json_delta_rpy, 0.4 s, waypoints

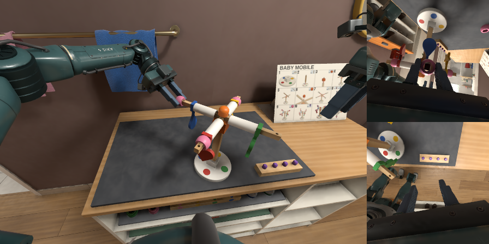R 403 -289 1157, 6 4 -100, 50 -87 0, 48. L 517 73 1089, -38 -71 -60, 88 -47 0, 31. Base. Head 7 39. Camera 114 10 1323, 77 9 -63, 12 -99 0

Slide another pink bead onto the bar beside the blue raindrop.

{"right": {"position": {"x": 0.3, "y": 0.1, "z": -0.1}}, "left": {"position": {"x": -5.0, "y": -8.7, "z": 0.0}, "rotation": {"roll": 0.4, "pitch": 0.0, "yaw": -0.1}, "grip": 0.00}, "head": {"pan": -0.1, "tilt": 0.0}}
